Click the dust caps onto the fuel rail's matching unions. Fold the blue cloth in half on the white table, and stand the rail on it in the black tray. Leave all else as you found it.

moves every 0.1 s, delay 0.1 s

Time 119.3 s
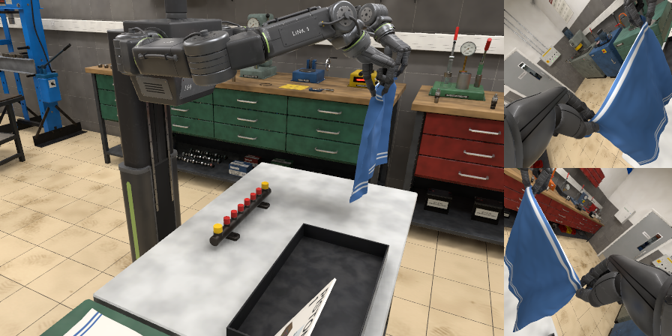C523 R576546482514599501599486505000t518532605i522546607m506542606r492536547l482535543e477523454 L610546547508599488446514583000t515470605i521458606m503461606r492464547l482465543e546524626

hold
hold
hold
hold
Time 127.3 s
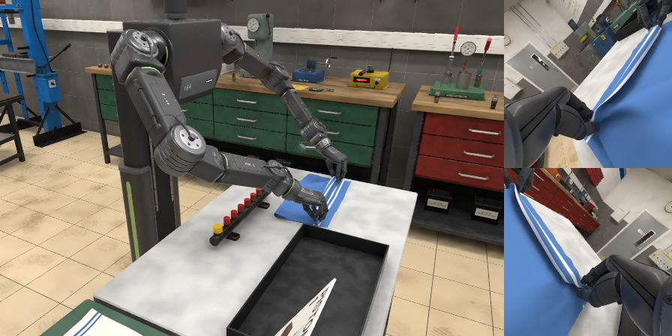C523 R550643498529596500596471500011t514528604i521552607m507550605r492535550l482534546e459576459 L580643566519596478438529573010t513473605i520450607m505451606r492466551l482466546e525566645

R502499501i499512499m499514500l500499504 L500499496i499485498m500485499r500500502l500501504
R502500501t499490500i499505499m499506500r500500502 L500499496t500508500i500493499
R502500500t499491500r500500502l500500501 L501499496t500506501r500500502
R502501500 L501500497t500505501
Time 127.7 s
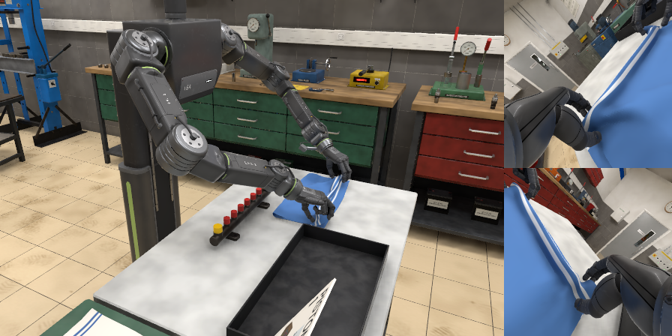C523 R551642498529596500596471500034t512517604i520564605m505564605r492535553l482533550e460575459 L580643565519596478438529573036t512484604i520436606m505436605r492466553l482467550e525566644

R502501500t500493501 L501500497r500500502
R503501500r500500501 L501501497
R503501500 L501501496
R503502500r500499501 L501501497
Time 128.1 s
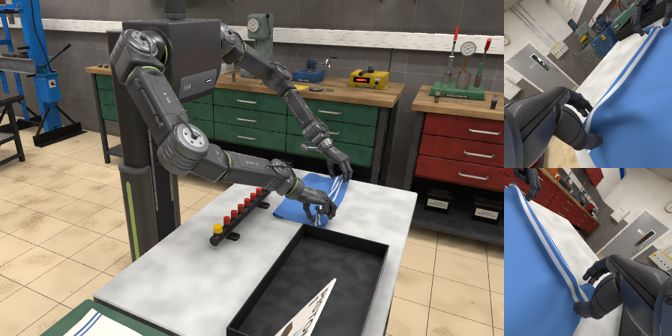C523 R553642499529596500596471500039t512512604i520564605m505564605r492534555l482533550e461575460 L581642564519596478438529573039t512487605i520436606m505436605r492466555l482467550e526566644

R502501500 L501500497t501501500
R501495499t501499500 L501494498t501500500
R500487499 L500485498t501499500e506488503
R499478500t501501500 L500477499t501498500e507482506
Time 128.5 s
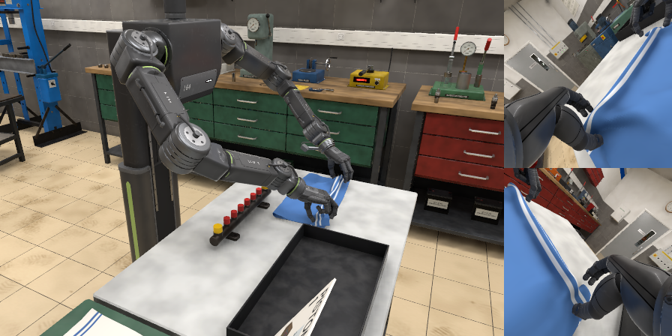C523 R553641498529596500596471500040t513511604i520564605m505564605r492534555l482533550e461574459 L582641563519596478438529573040t513488605i520436606m505436605r492466555l482467550e527565644

R498473501t500503500 L498473500t500498500e506481507
R498474501t500504500 L497474500t500498500e505482507
R498478500 L498478500e505484505
R499486499 L498486500e504489502
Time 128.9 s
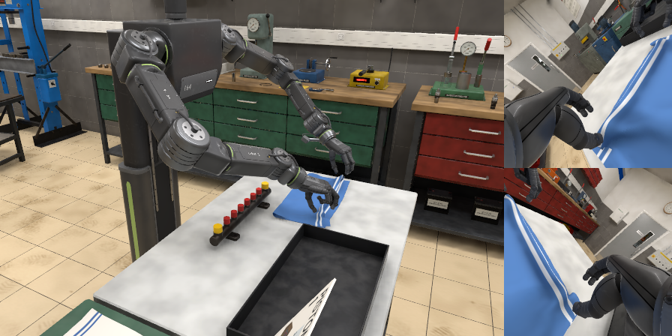C523 R553632498530596500596470500037t513514604i520564605m505564605r492534555l482533550e461570456 L581632563519596478438529573037t513486605i520436606m505436605r492466555l482467550e529558647

R499493500 L499493500
hold
hold
hold
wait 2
